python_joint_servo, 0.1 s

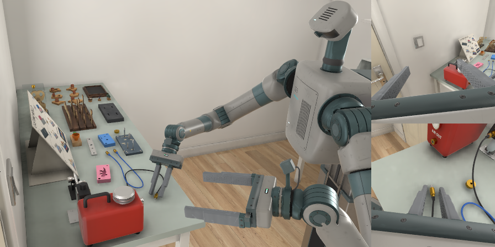R joints 34 37 -50 103 -115 55 -22, 609 -78 20, 29 64 -71, 91 -41 0, 31. L joints -7 42 40 138 -104 60 -3, 517 408 369, 90 -40 -16, -39 -92 4, 128. Torso joints 751. Base. Camera 628 1070 847, -9 -91 -41, -100 8 6
right.servo_j([0.598, 0.646, -0.876, 1.802, -2.013, 0.959, -0.380])
right.gripper.move(0.031)
left.servo_j([-0.126, 0.736, 0.702, 2.405, -1.814, 1.046, -0.060])
left.gripper.move(0.128)
torso.move(0.751)
base.move(0.000, 0.000, 0.000)

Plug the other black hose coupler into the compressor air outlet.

right.servo_j([0.595, 0.640, -0.879, 1.792, -2.017, 0.953, -0.385])
